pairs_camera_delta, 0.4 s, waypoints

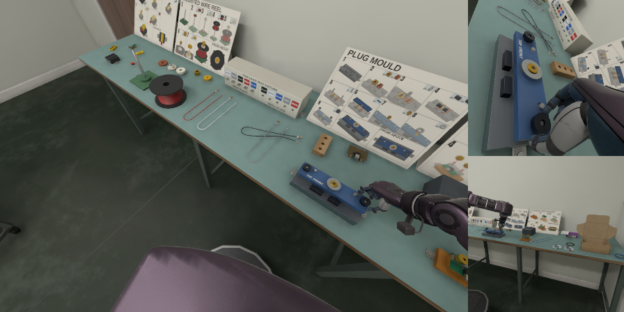R 399 137 539, 0 55 84, -26 -81 53, 21, tips 12 16 104, 12 63 105, 6 36 62, -9 34 55, -18 33 50. Base. Camera 600, 0 -55 -83

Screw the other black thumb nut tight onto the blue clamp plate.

position x=+0 y=+0 z=+0 grip=-21 thumb thumb_x=+0 thumb_y=+8 thumb_z=+0 index index_x=+0 index_y=-7 index_z=+0 middle middle_x=+0 middle_y=+0 middle_z=+0 ring ring_x=+0 ring_y=+0 ring_z=+0 little little_x=+1 little_y=+0 little_z=+0 | base forward=+0 left=+0 turn_left=+0.0
